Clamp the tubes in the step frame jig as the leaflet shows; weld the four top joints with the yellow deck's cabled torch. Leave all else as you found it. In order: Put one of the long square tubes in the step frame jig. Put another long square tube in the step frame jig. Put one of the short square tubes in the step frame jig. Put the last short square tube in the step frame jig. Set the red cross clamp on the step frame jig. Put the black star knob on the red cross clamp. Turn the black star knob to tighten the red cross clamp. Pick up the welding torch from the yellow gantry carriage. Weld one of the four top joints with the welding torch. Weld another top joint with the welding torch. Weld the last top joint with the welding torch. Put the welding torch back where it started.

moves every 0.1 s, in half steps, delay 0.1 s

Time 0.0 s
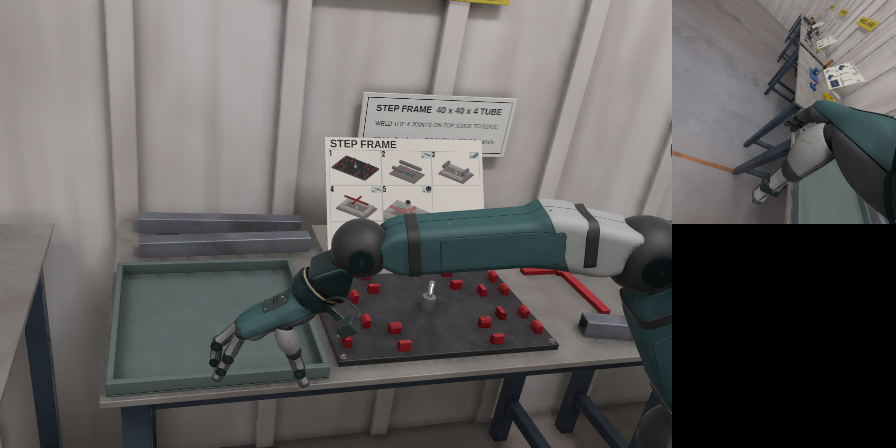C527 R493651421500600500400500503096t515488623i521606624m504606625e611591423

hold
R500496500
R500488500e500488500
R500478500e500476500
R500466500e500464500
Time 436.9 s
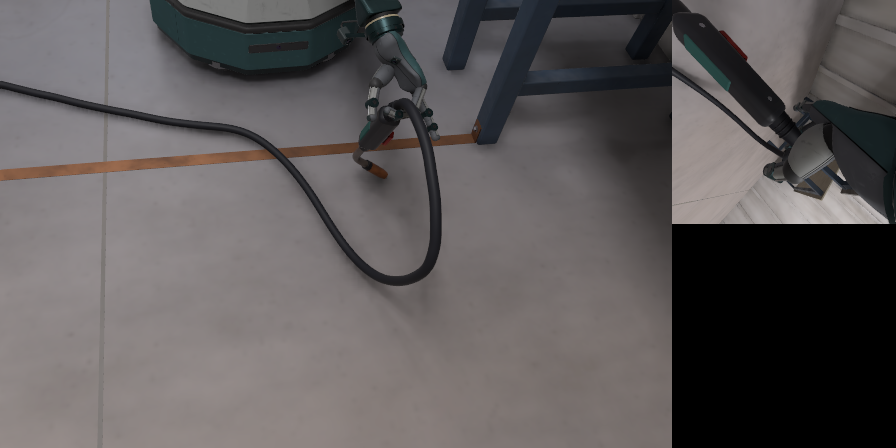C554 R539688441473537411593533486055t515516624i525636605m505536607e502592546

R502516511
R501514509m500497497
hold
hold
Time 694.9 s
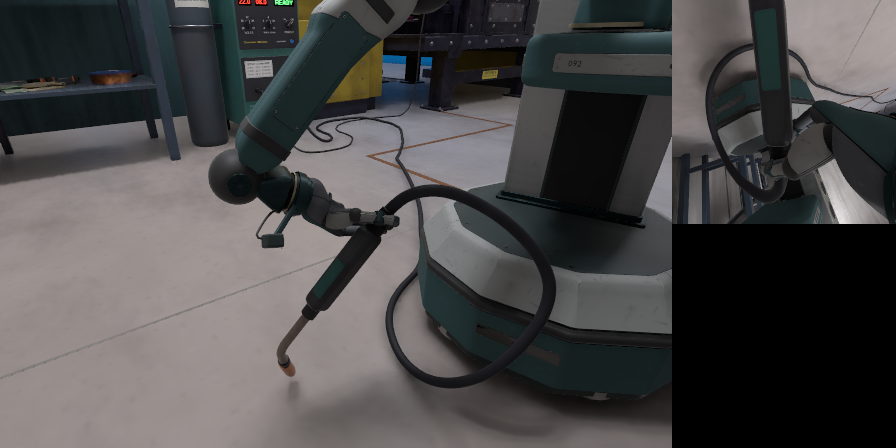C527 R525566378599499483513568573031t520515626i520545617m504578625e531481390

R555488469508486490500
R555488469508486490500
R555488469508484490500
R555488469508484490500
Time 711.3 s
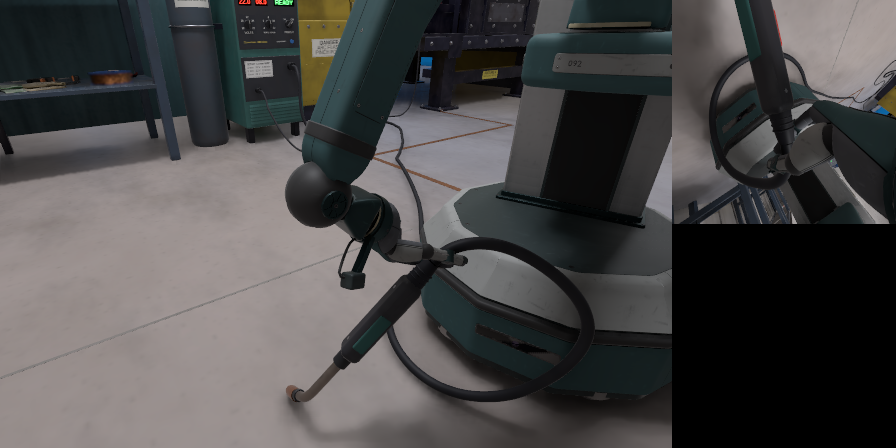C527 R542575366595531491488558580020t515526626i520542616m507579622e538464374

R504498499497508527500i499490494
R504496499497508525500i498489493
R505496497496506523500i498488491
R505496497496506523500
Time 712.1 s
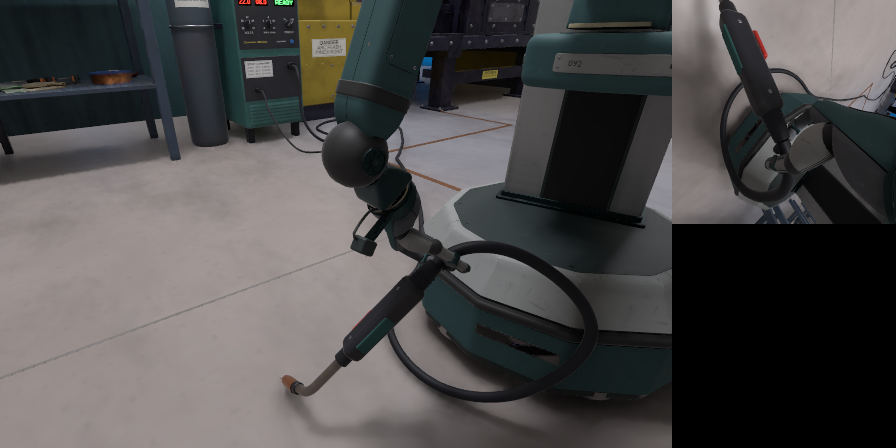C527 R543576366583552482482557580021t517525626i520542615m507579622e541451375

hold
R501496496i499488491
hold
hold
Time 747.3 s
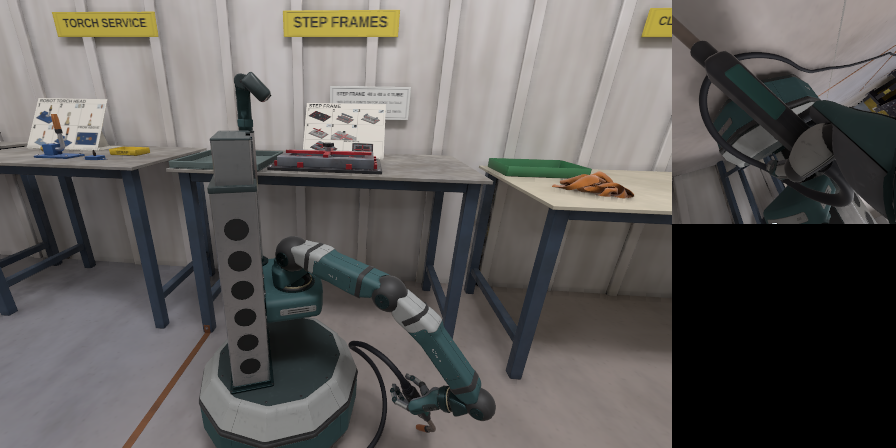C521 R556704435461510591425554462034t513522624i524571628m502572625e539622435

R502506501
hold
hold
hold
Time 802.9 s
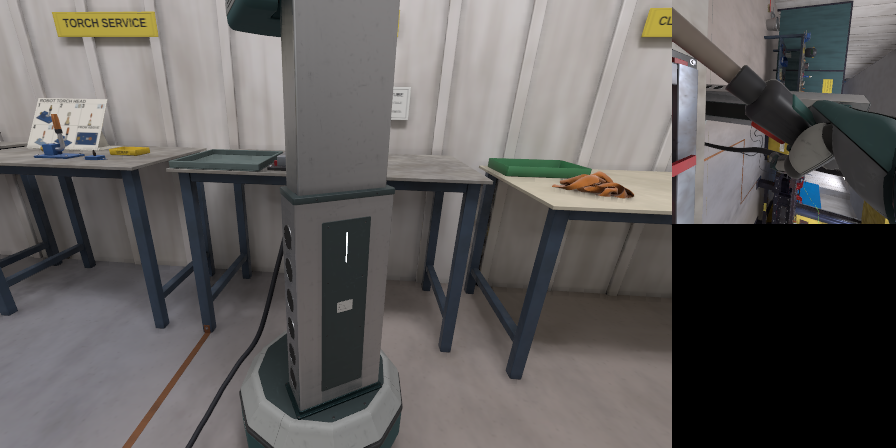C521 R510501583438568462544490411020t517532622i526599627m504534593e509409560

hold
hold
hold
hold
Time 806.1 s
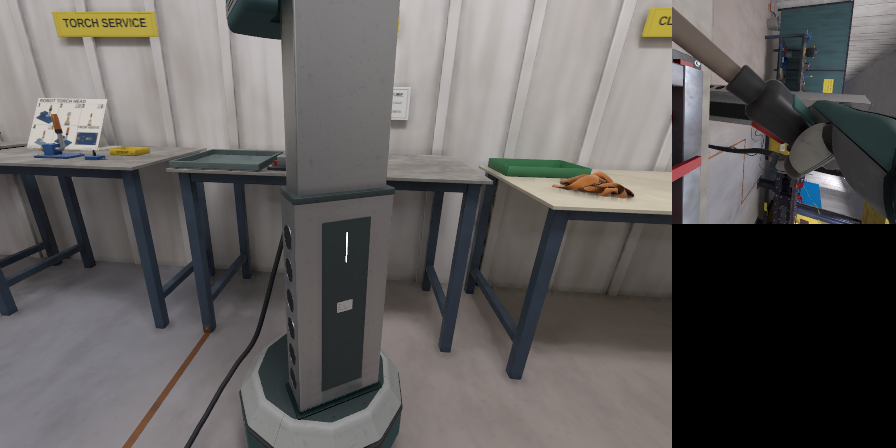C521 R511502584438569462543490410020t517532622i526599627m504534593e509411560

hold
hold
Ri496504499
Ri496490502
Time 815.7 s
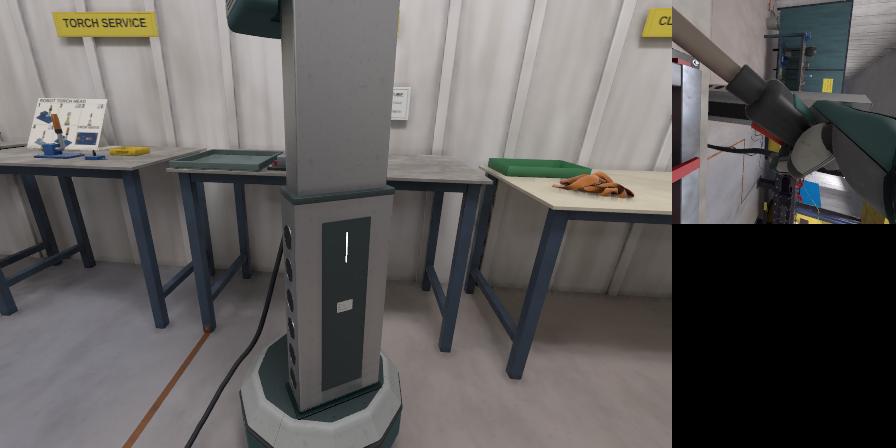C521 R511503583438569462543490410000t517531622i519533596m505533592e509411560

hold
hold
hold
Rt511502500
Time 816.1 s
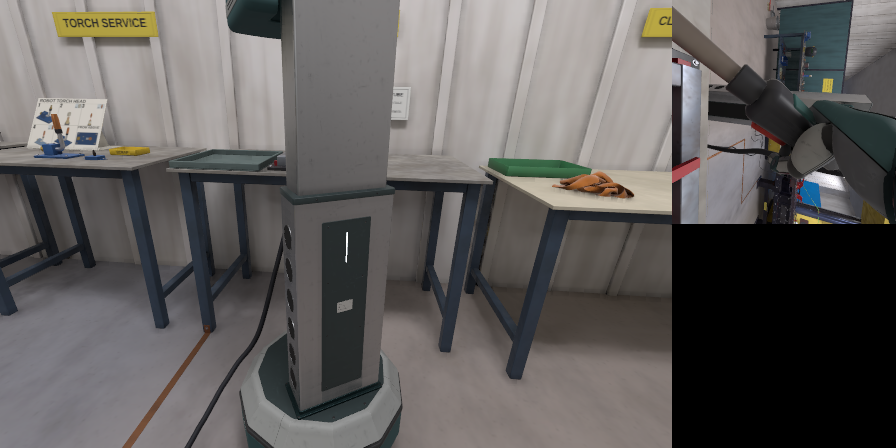C521 R511503583438569462543490410000t517531622i519532596m505533592e509411560

hold
Rt510502499
Rt507503499
Rt505504499
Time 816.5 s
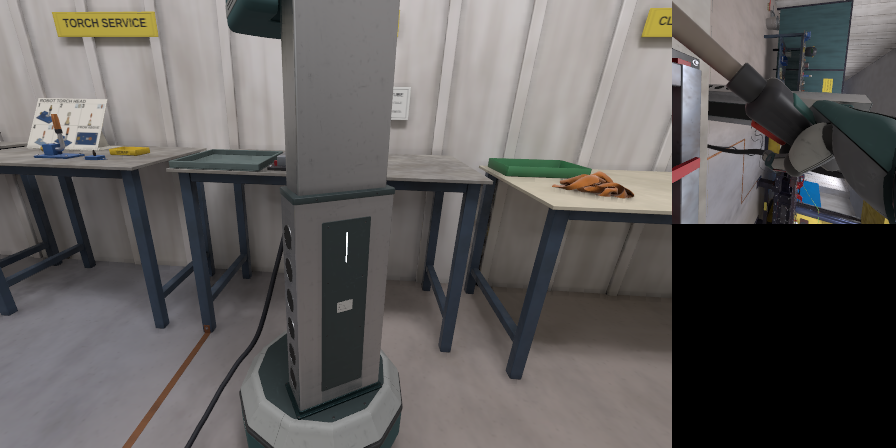C521 R511503583438569462543490410000t527529623i519532596m505533592e509411560

R507492498493498505500
hold
hold
hold
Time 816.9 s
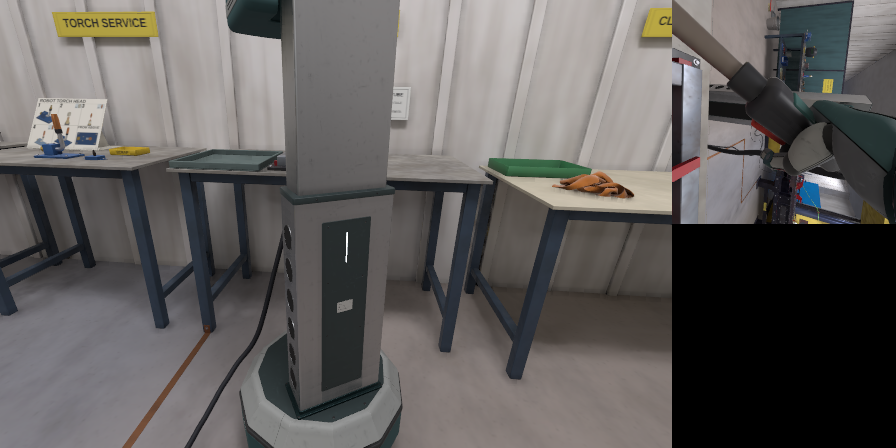C521 R511503583437568462543490410000t529530622i519532596m505533592e509411560

hold
hold
hold
Rt503496501
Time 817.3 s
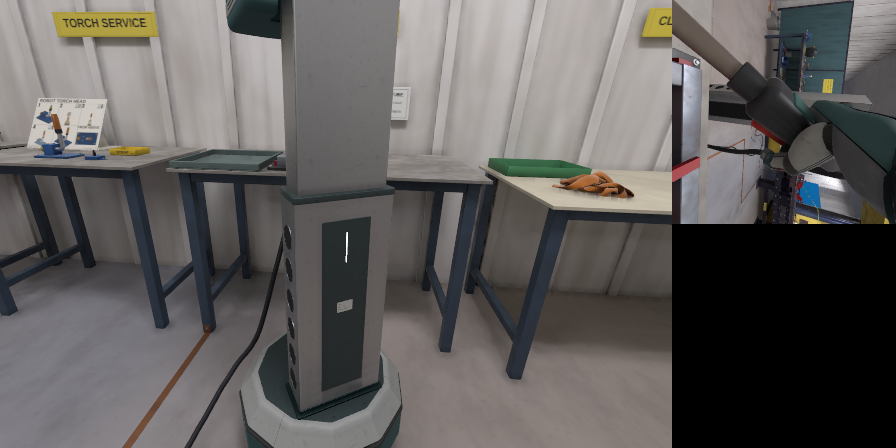C521 R511503583437568462543490410000t529529623i519532596m505533592e509411560

Rt502500501
Rt502502501
Rt502505500
hold
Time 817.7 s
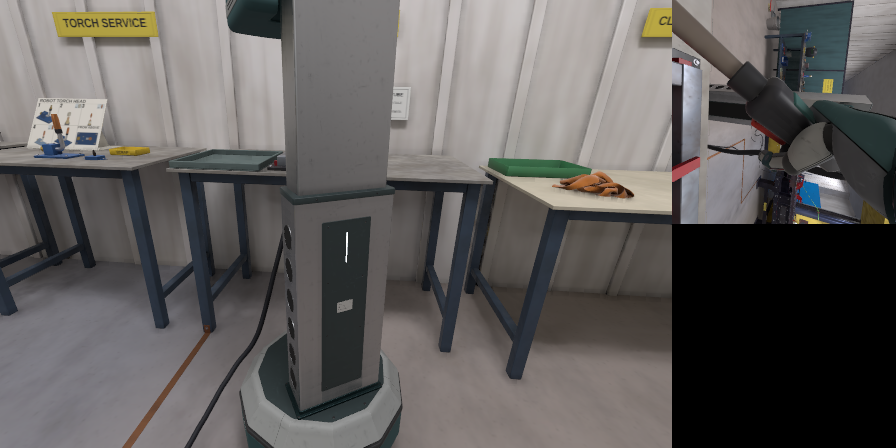C521 R511503583437568462543490410000t530527624i519532595m505533592e509411560

hold
hold
Rt501504499
hold
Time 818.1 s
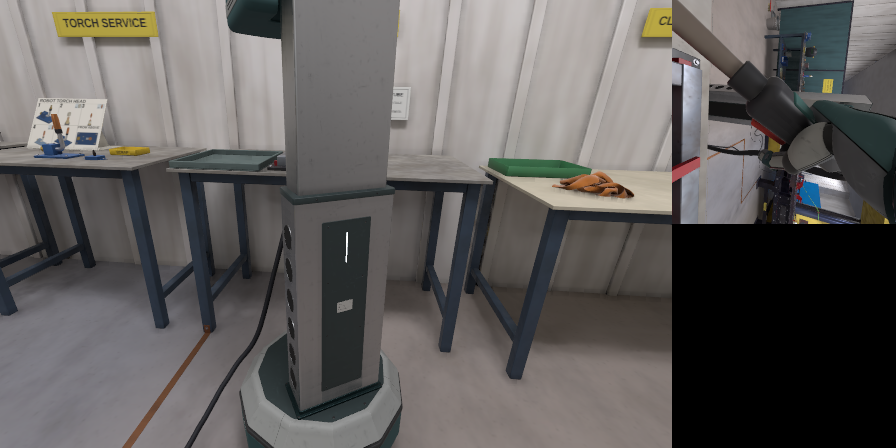C521 R511503583438568462543490410000t531528624i519532595m505533592e509411560

hold
Rt511503498i501502506
Ri501508510
Rt510503498i501509509
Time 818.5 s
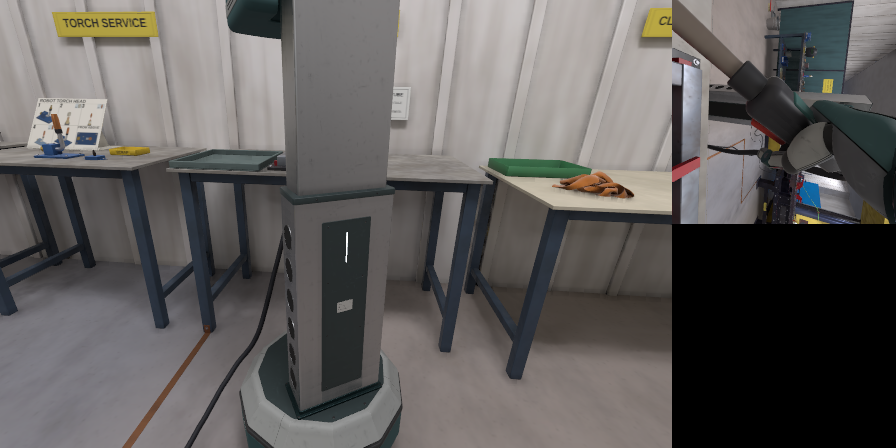C521 R511503583437568462543490410000t539528622i520537603m505533592e509411560

Rt507503499i501510509
Rt506503498i501508507
Rt505504498i500504505
Ri500502504m501495491
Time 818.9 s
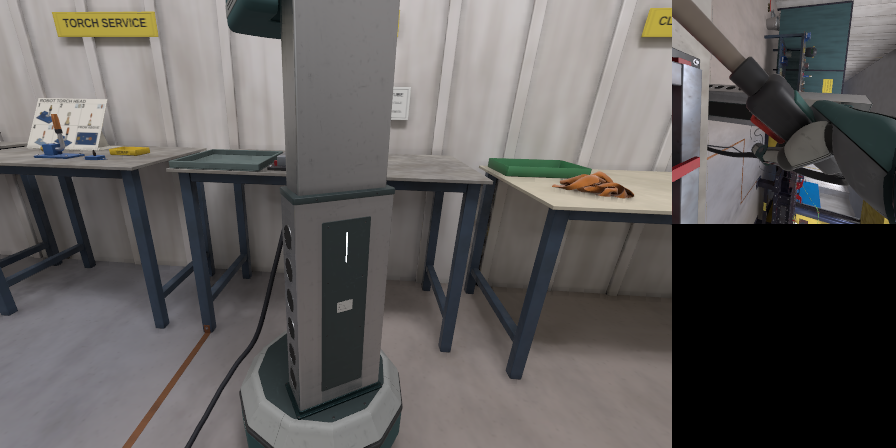C521 R511503583438568462543490410000t545529621i520546612m505533592e509411560

hold
hold
hold
hold
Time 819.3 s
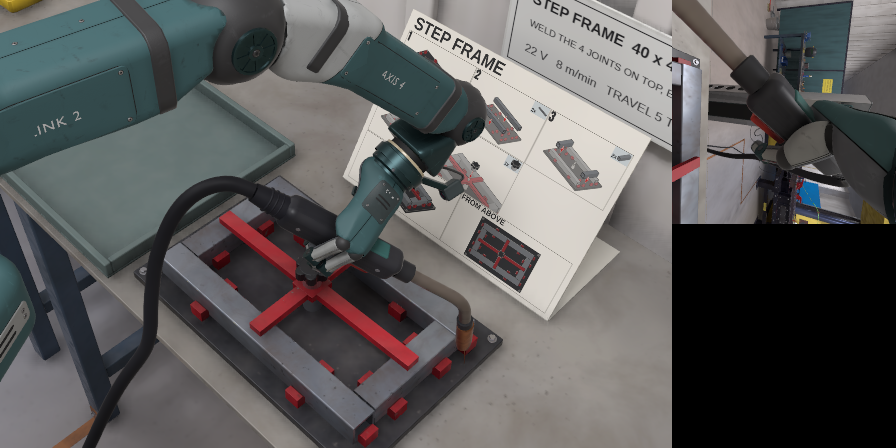C547 R497697418428568510477490403000t546529621i521547614m505533593e482605402

hold
R490482496498496508500
R476472504498492506500
R458474516498486506500
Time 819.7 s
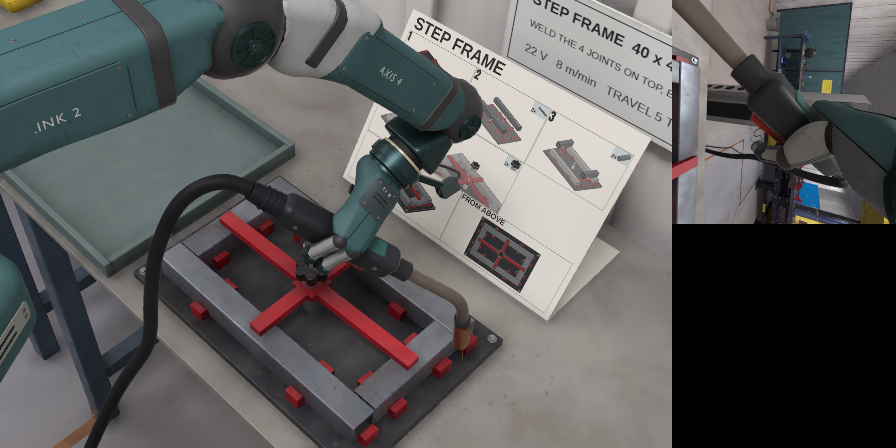C547 R493695420428569508480490403000t546529621i521547614m505533593e480601403

R442480526496482506500
R434488532496478508500
R434496532496476508500
R446512526498480508500
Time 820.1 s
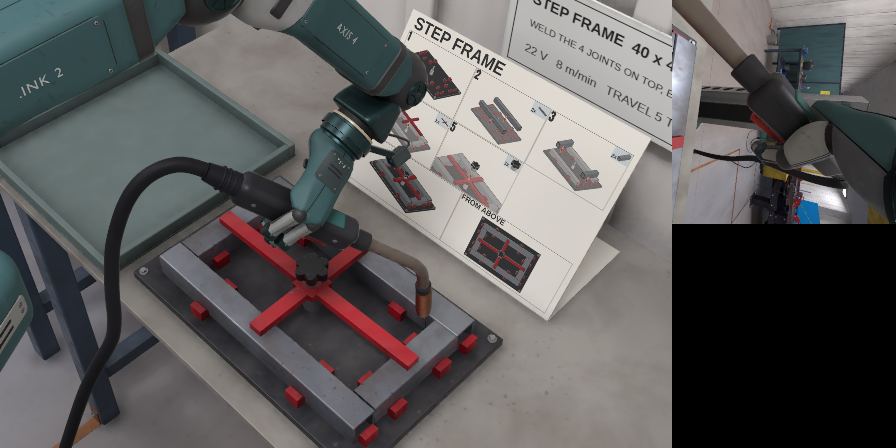C547 R480694426427568498492489401000t546529620i521547614m505533593e472595412

R460528516498484506500
R478536504498490506500
R492536498496494506500
R502534494
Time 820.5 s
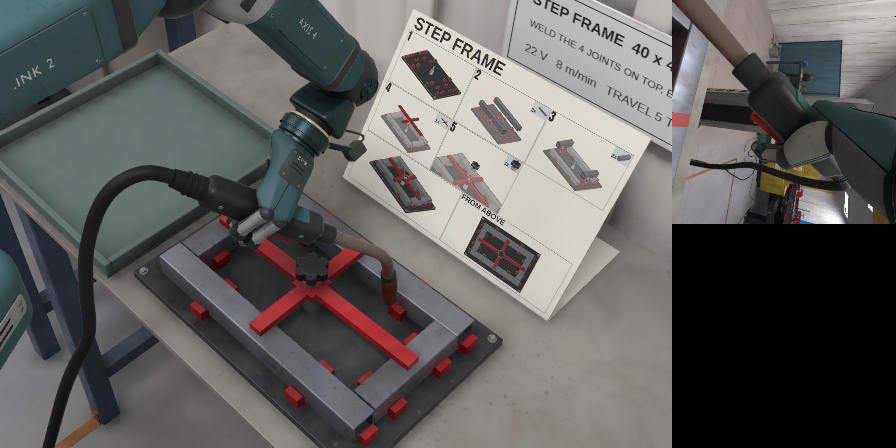C547 R473702430427568492500488401000t546529620i521547614m505533593e468601417

R506528492
R508514490
hold
hold
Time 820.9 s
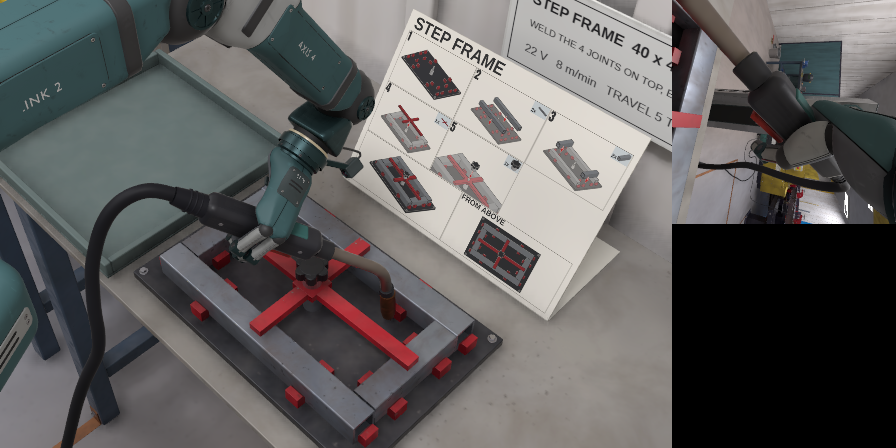C547 R473707429427568492499488401000t547529620i521547614m505533593e468606417

hold
hold
hold
hold
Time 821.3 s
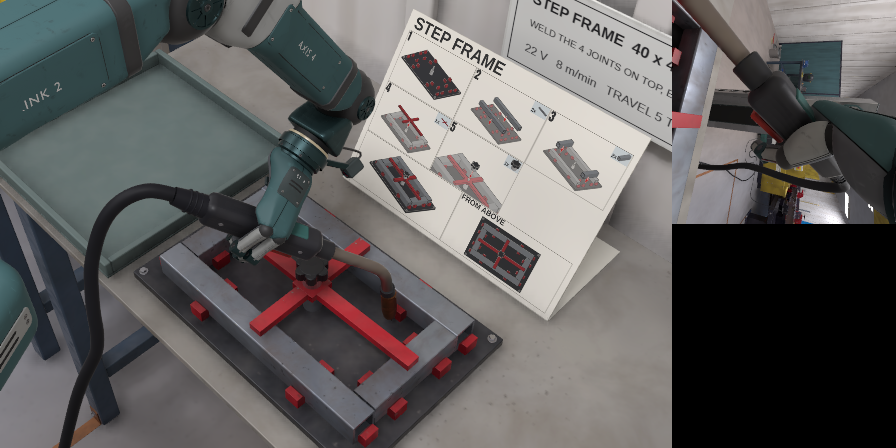C547 R473707429427568492499488401000t547529620i521547614m505533594e468606417

hold
R500482488
R494472482
R498474484
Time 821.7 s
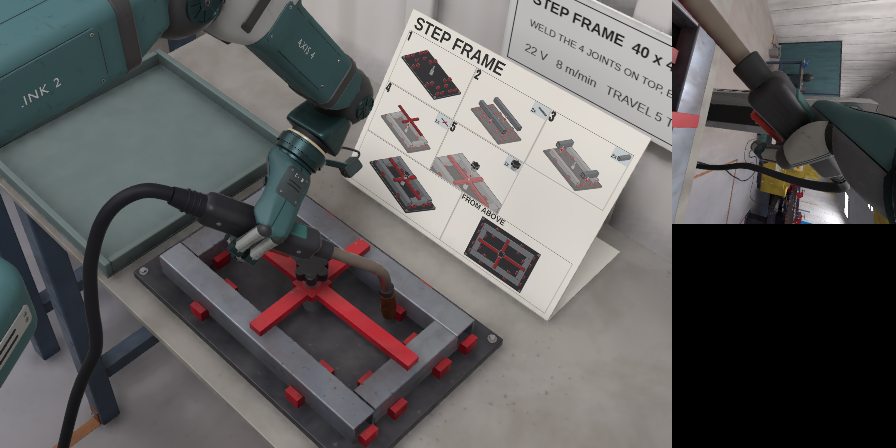C547 R472705428428569492499488401000t547529620i521547614m505533594e468602417

hold
hold
hold
hold
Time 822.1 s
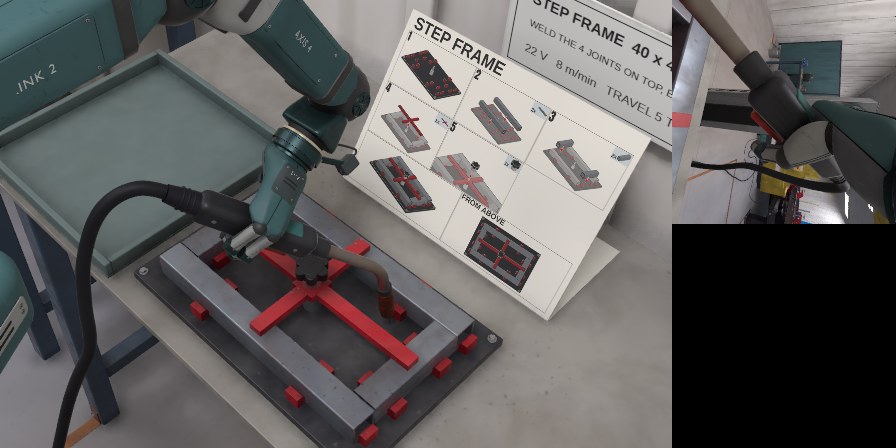C547 R471704428428568492499488401000t547529620i521547614m505534594e468601417

Rt486489503i500502503
R506492494t479489504
Rt483493503i500503503
Rt494500501i501503503
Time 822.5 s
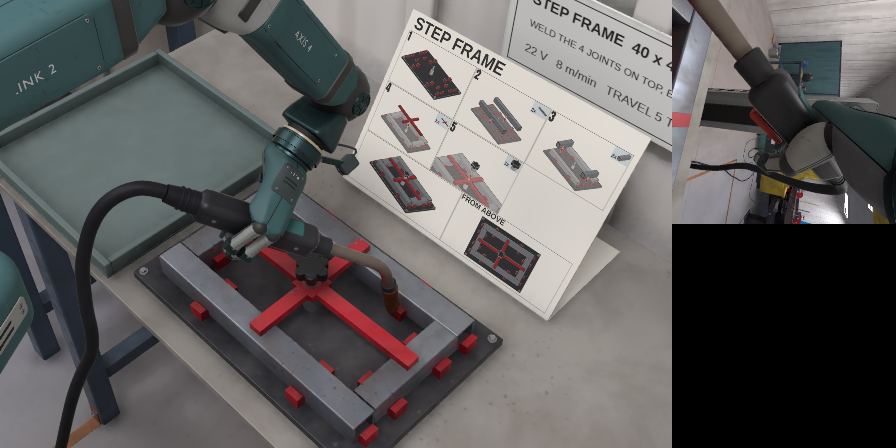C547 R471704428427568492500488401007t529519624i521549617m505534594e468601417

Rt499501500i501503503m500494490
Rt498499500i500503503
Rt496498500i500503503m500494490
hold
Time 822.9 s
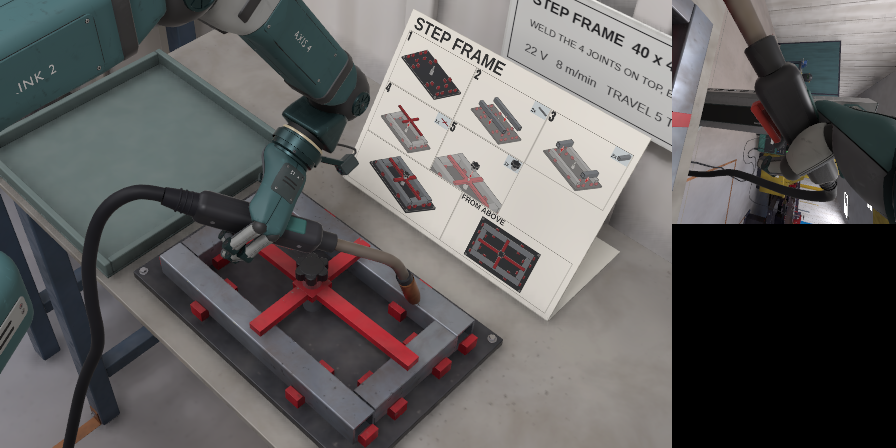C547 R471704428427568492500487401012t525518624i521554622m505534596e468602417

hold
hold
hold
R508492490500498506500
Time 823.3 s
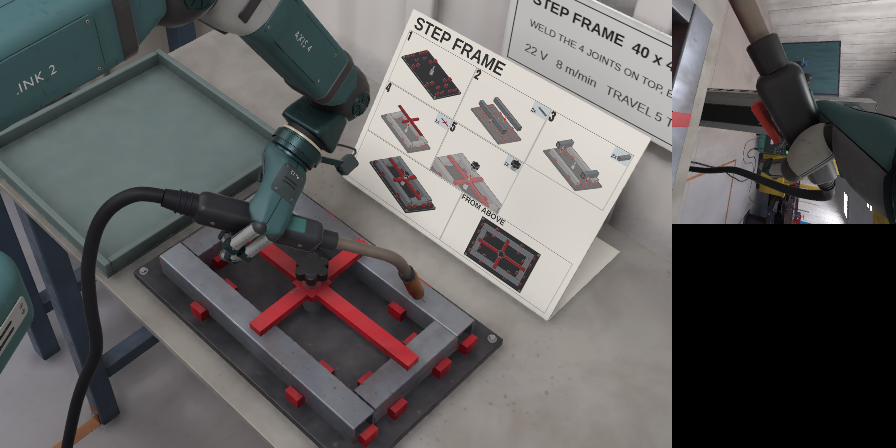C547 R471704428427568492500487401012t524517624i521554622m505534597e468602417

R510490488
hold
R510492492500498506500
R508492492
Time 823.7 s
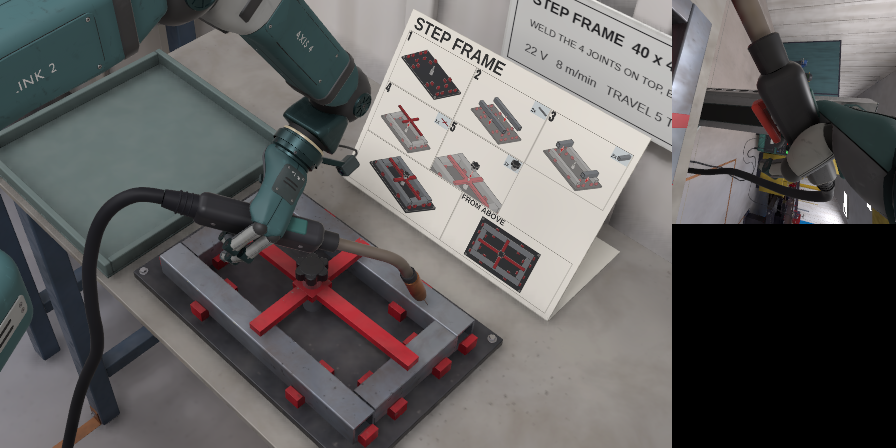C547 R471704427427568492499488401013t524517624i521554622m505534597e468601417

hold
hold
hold
hold
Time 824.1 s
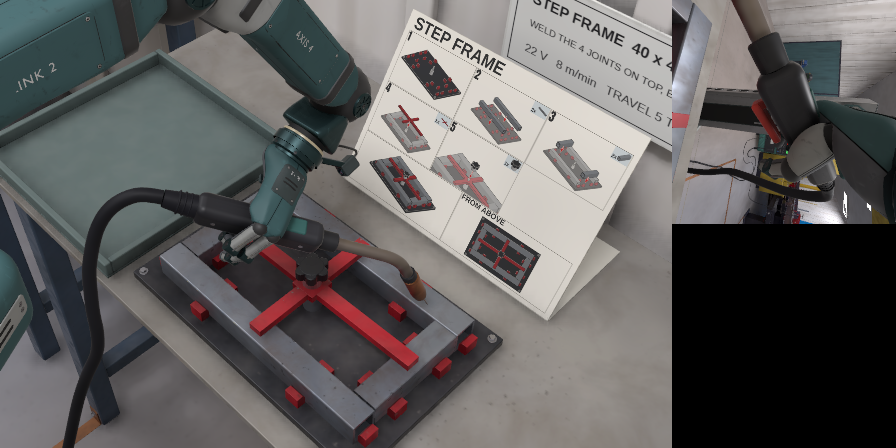C547 R471704427427568492499488401013t524517624i521554622m505534597e468601417

hold
hold
hold
R506492494
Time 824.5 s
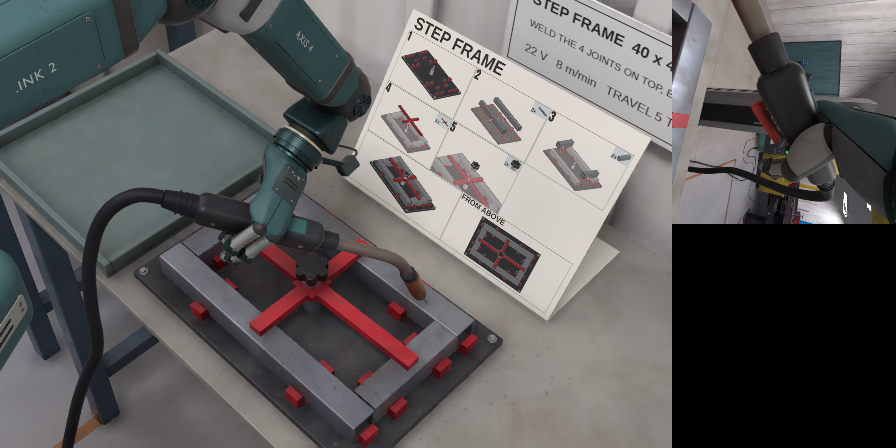C547 R471704427427568492499488401013t524517624i521554622m505534597e468601417

R490488494498494508500
R470484494498488510500
R458488498498484512500
R456498500496484512500
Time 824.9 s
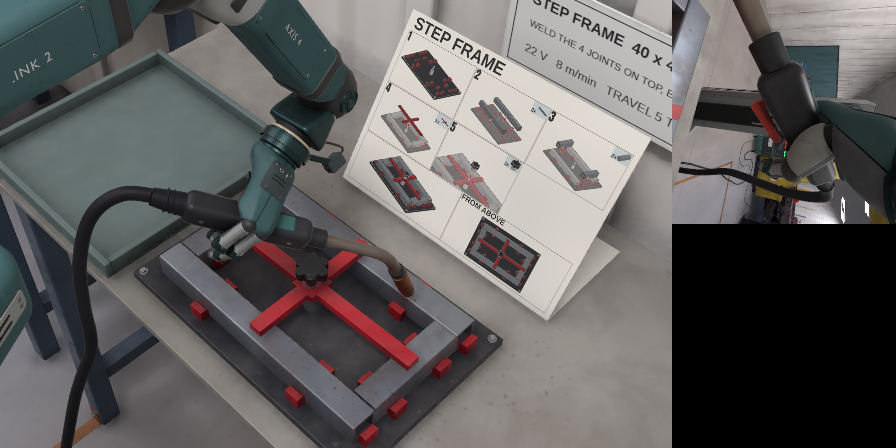C547 R465702427426566487506487401013t524517624i521554622m505534597e465599420

R470516500496486512500
R488530498498490512500
R502534498498494512500
R510530496
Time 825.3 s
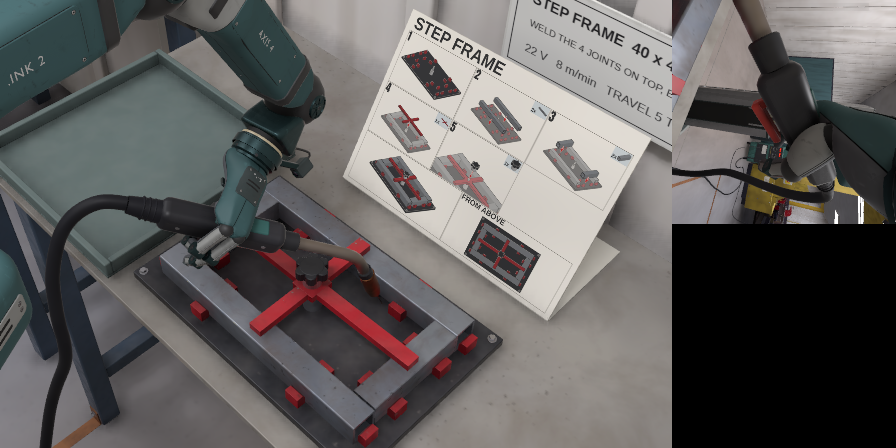C547 R459710428424562481513485402012t524517624i521554622m505534597e461606422

R510516494
R508500494498500510500
hold
R506494494500500510500
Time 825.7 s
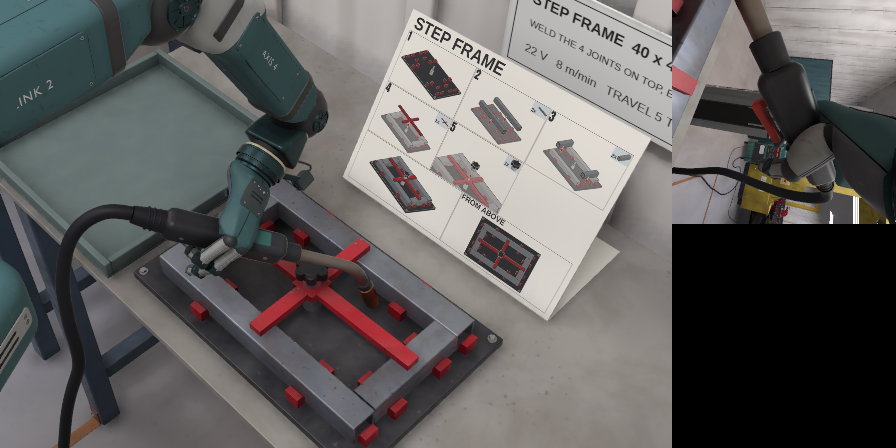C547 R459712428422560480513485402013t524517624i521554622m505534597e462611422

R506494496500500512500
R506494496
hold
hold
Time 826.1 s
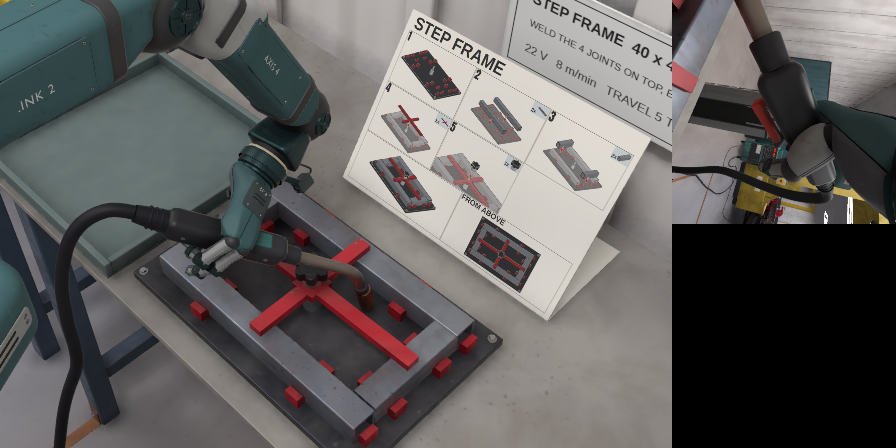C547 R460712428421558480514485402013t524517624i521554622m505534597e462612422

hold
R506494496
hold
hold
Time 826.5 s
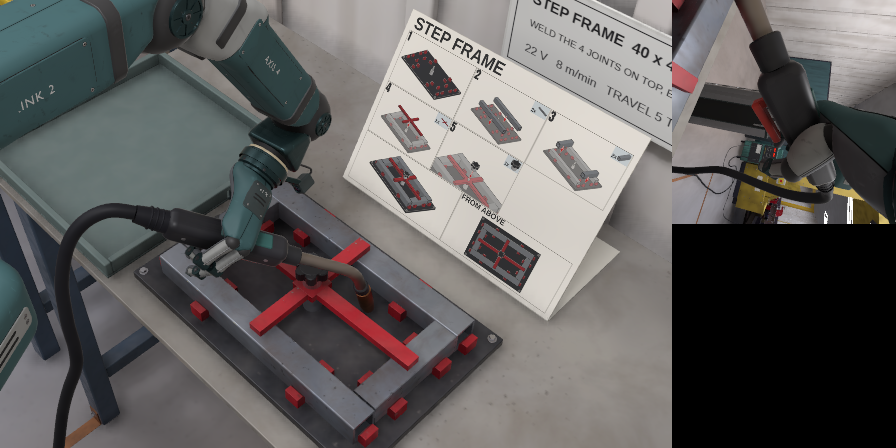C547 R460712428421558480514485402013t524517624i521554622m505534597e462612422

hold
hold
hold
R514494502502502506500
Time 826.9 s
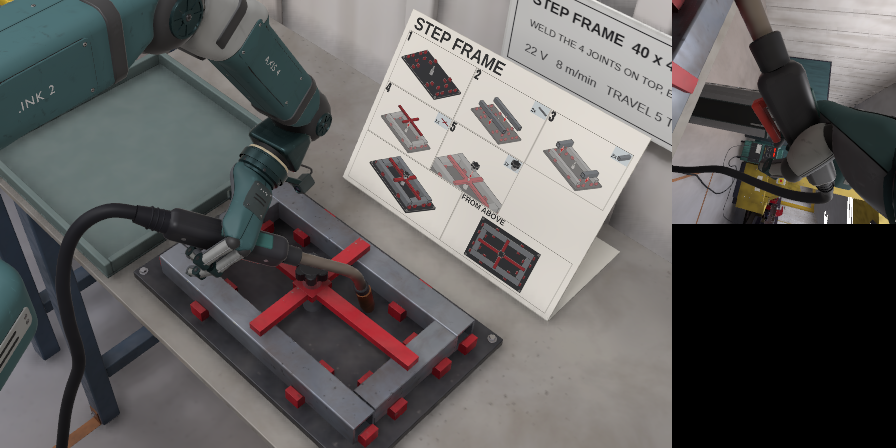C547 R460712428421558480514485402013t524517624i521554622m505534597e462612422

R522496506
R528496506500504506500
R526494504498504508500
R526494504500504508500
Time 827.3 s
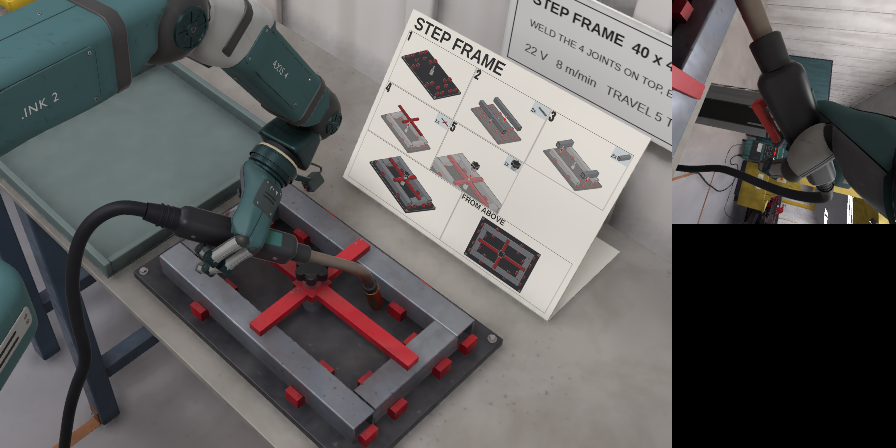C547 R464712430420557482512485402013t524517624i521554622m505534597e463616421

R524494500502506506500
R524494496504506502500
R524494492506508500500
R524494492
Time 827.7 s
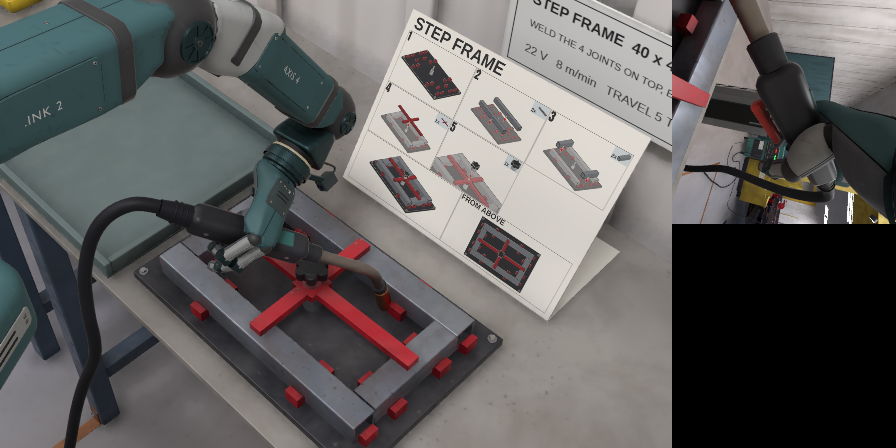C547 R467712430421559485509487401013t524517624i521554622m505534597e465617419

R522494496504506500500
R522494498504506498500t500501500i500503502
R522494498t494498500
Rt490497499
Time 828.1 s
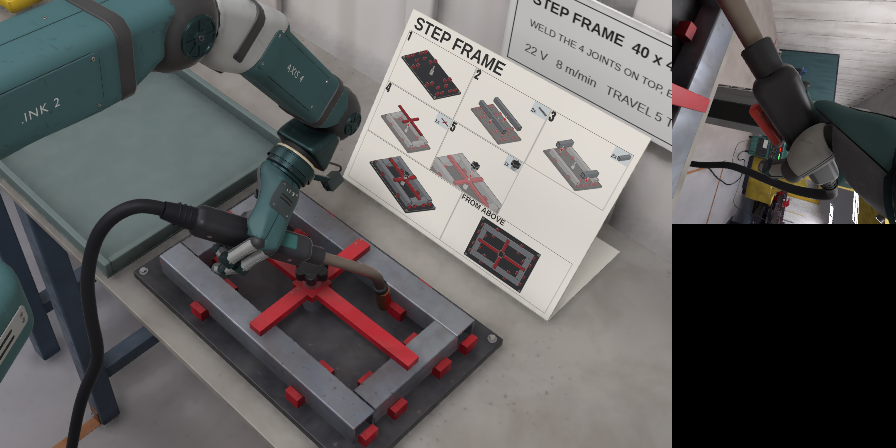C547 R468712429422561487507489401016t520515624i521557624m505534596e466615418

R518496500502504502500t489497499m500495490
Rt491498499m500495491
Rt495501500m500496492
Rt499502500
